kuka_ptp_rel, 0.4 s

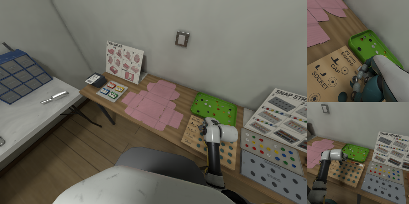R joints -8 9 116 7 -70 4, 403 -266 839, 1 0 -100, 100 0 1, 4, tips 18 33 107, 19 59 108, 6 44 67, -10 41 59, -21 41 54. Torso joints 404. Base. Camera 67 11 1498, 58 12 -80, 20 -98 0

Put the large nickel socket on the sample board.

PTP_REL {A1 -6.60, A2 -0.40, A3 3.12, A4 -0.97, A5 3.45, A6 0.36}
GRIP(0.0)
SET_thumb({thumb_x -0.4, thumb_y -1.5, thumb_z 0.7})
SET_ring({ring_x -0.1, ring_y 0.9, ring_z -1.1})
SET_little({little_x -0.3, little_y 0.7, little_z -1.1})
